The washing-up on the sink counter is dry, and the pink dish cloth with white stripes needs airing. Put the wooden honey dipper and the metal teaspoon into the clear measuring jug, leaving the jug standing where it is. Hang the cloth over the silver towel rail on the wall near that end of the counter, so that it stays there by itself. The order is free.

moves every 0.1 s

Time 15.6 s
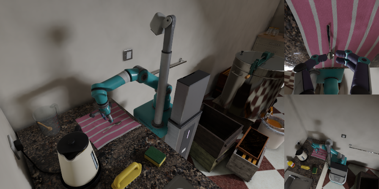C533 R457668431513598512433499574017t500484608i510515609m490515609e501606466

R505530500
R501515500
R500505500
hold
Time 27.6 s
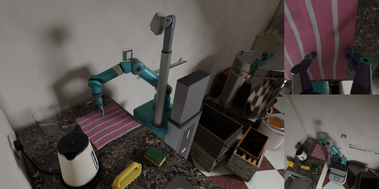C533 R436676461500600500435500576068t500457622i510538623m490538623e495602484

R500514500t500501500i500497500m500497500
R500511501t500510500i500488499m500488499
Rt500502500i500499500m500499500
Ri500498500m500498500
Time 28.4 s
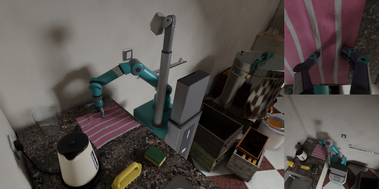C533 R436680461500600500435500576049t500466622i510529623m490529623e494603483

Rt500530491i500477494m500477494
Rt500534487i500473492m500473492
Rt500527488i500476492m500476492
Rt500516492i500482494m500482494
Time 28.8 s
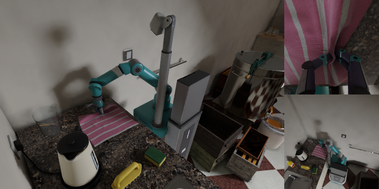C533 R436680461500600500435500576000t500496613i510506617m490506617e494603483

Rt500511496i500486496m500486496
Rt500512495i500486495m500486495
Rt500514494i500485494m500485494
Rt500516492i500484492m500483492
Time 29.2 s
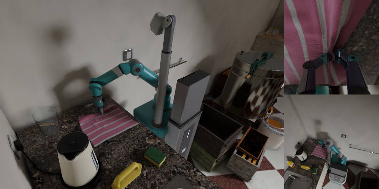C533 R436680461500600500435500576000t500495616i510504620m490505620e494603483

Rt500517491i500483491m500482491
Rt500517490i500482491
Rt500517489m500481489
Rt500518489i500481490
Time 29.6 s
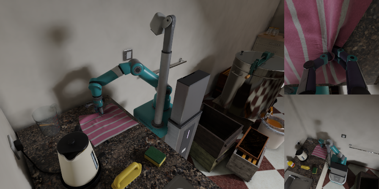C533 R436680461500600500435500576000t500496617i510504621m490504621e494603483

Rm500480489
R501496500
R503486499500501500500t500519488i500481489
R507472499500502500500
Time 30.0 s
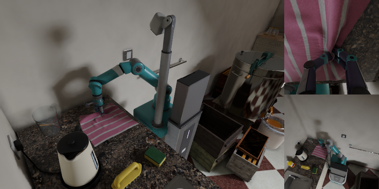C533 R436676461500600500435500576000t500495617i510503621m490504621e495602484

R511457499500503500500m500480488
R514446500500504500500
R516441501500506499500
R518439505500507499500
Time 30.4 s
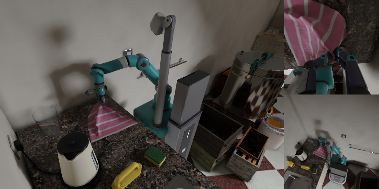C533 R442654461500600500441500580000t500495617i510503621m490504621e502595486

R521441512500509499500
R525444521501511500500
R528451531501513500500
R530459539500515499500
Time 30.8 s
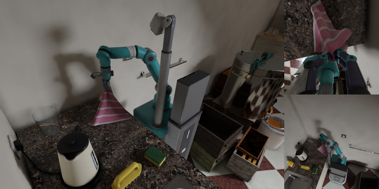C533 R453632471499600500454500589000t500495617i510503621m490504621e513587491

R531467547500517499500
R531474551501518499500
R532479553501519499500
R532482555501519499500
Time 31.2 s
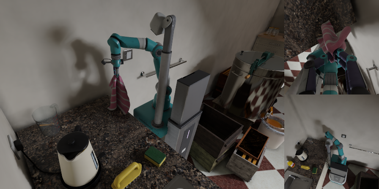C533 R466622491500600500479500598000t500496617i510503621m490504621e528581500

R532483556500519499500
R533484555500520499500i500480488
R534485553501522499500
R536487552501525499500
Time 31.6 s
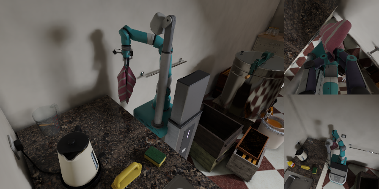C533 R480615513500600499508501600000t500496617i510503621m490504621e541579503

R539491550501528499500
R540494547501531499500
R540497543501533499500
R539499539501533499500
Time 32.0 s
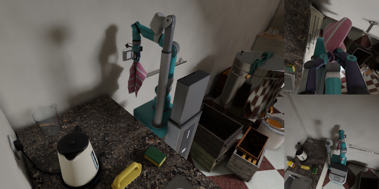C533 R496613531499600499549501587000t500496617i510503621m490503621e549579501

R539501537501533499500
R539500536501533498500
R538498535501534498500
R538496534501534499500
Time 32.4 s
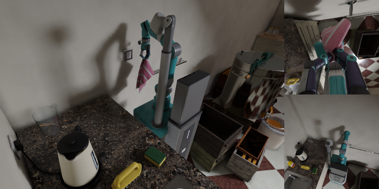C533 R512612544500600499583501555000t500496617i510503621m490503621e551579497

R538495532501533499500
R538495531500533499500
R537494531500533499500
R537493532501533499500
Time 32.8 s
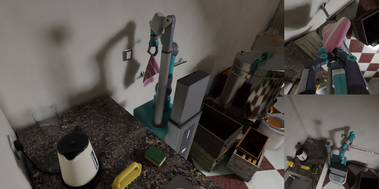C533 R527609557499600499599501512000t500496617i510503621m490503621e547579499

R538490533503533500500
R537487534506533502500
R534481536509532504500
R532477537512530505500t500519488
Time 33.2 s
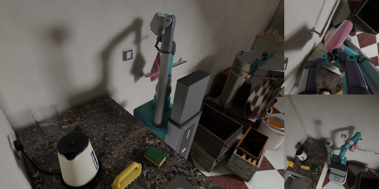C533 R542603570496599509594507467000t500496617i510503621m490503621e545579507

R531473539516528506500
R529471539518527507500
R527470540518527507500
R523473543517524508500m500480488
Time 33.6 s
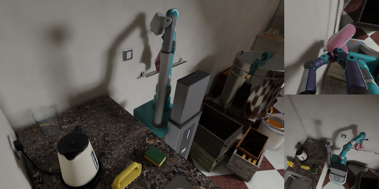C533 R553591587494594534574527438000t500496617i510503621m490503621e548580516

R518479546516518510500
R512486547515513511500
R506492546513507511500t500520487
R502496545512503511500
